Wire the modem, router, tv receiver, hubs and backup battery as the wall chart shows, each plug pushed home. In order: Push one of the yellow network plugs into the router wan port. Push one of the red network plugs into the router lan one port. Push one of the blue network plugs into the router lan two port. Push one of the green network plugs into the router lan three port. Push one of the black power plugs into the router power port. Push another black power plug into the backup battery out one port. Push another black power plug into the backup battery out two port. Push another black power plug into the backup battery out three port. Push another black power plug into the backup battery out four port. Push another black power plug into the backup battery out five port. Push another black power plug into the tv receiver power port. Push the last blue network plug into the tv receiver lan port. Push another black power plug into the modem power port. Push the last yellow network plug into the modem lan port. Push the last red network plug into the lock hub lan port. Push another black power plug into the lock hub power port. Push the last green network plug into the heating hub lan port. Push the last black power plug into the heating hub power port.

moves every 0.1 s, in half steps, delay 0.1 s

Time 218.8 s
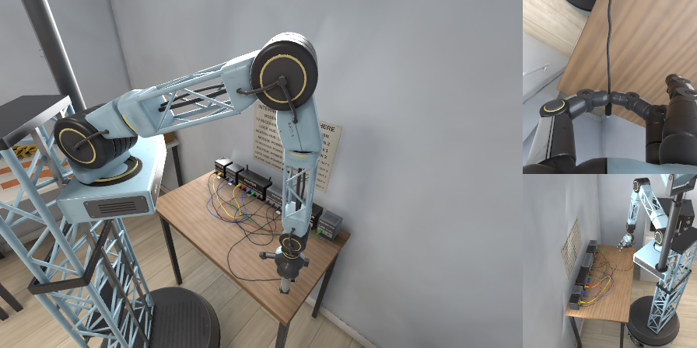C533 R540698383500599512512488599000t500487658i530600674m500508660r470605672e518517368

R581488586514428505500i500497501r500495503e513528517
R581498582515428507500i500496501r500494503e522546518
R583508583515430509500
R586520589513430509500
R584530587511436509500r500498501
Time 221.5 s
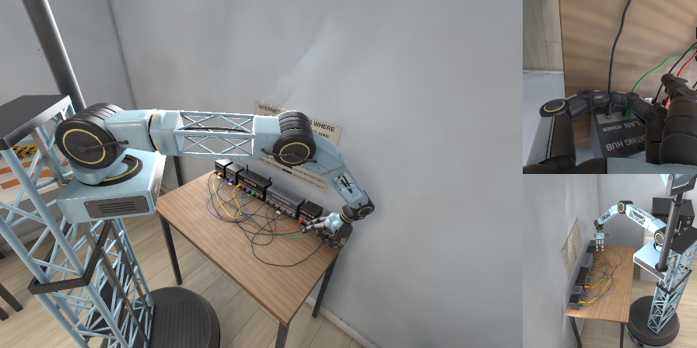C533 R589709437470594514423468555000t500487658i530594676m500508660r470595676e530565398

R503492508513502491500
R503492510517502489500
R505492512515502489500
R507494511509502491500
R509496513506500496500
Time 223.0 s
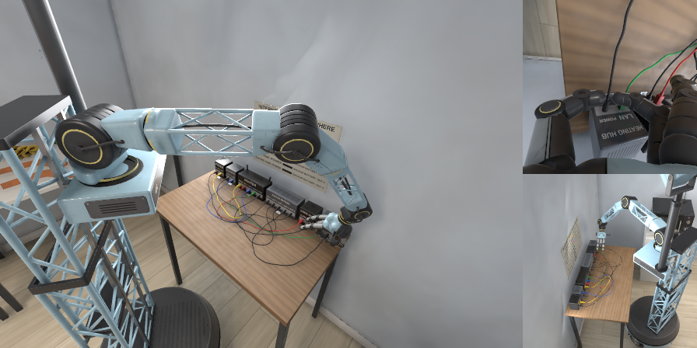C533 R588702435479594526421468553027t500473660i530614666m500524661r470615665e529549383

R440420459503504488500r500506494e470380434
R428426474503506486500r500505496
R417434491503506484500m500501500r500505496
R406440510503506484500
R398446526505506482500
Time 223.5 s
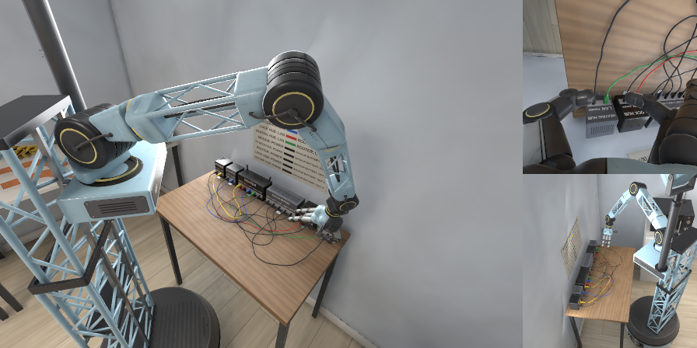C533 R571682427495596528420479556049t500463659i530624657m500535661r470622659e519518371

R391452541504506480500
R386456548504508480500
R384456550502508480500
R386458550502508480500
R392458549503506482500e464440577
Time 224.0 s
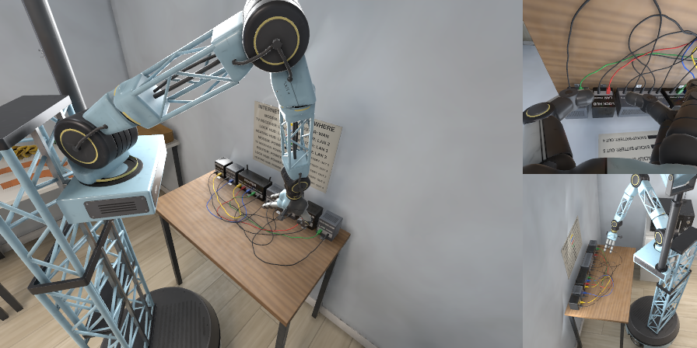C533 R545671437513594531421491561049t500462659i530624657m500535661r470625657e511498381

R403464544503504486500e468454569
R428472530501502490500e474468554
R452482522500502494500e483480538
R475492512e492490519
Re499498506
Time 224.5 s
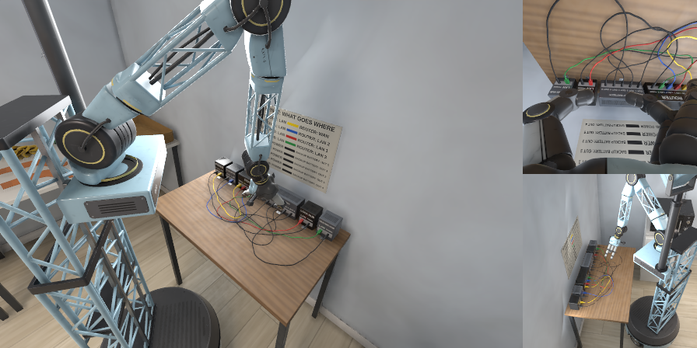C533 R523662447527591531424500564049t500462659i530624657m500535661r470625657e503487397

hold
hold
hold
hold
hold
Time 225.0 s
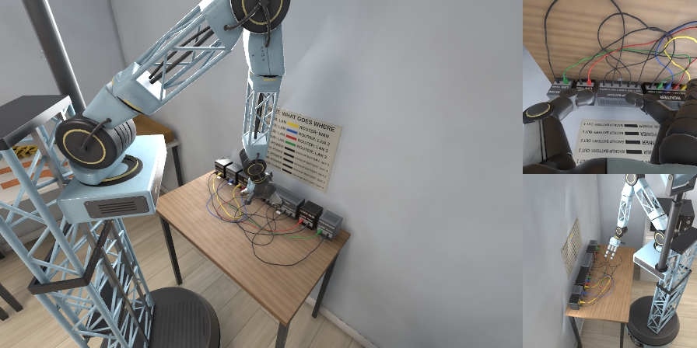C533 R522662448526591531424500565049t500462659i530624657m500535661r470625657e503487398

hold
hold
hold
hold
hold
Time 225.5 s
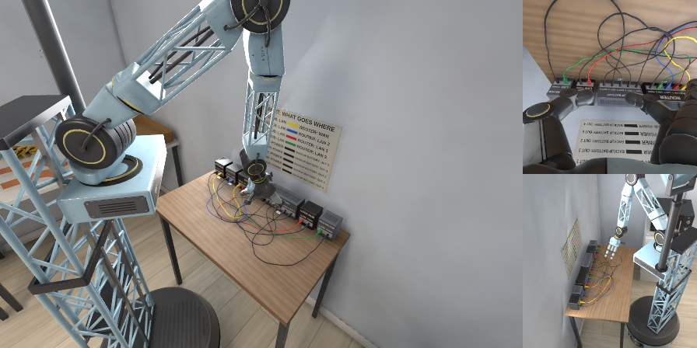C533 R522662448526591531424500564049t500462659i530624657m500535661r470625657e503487398

done
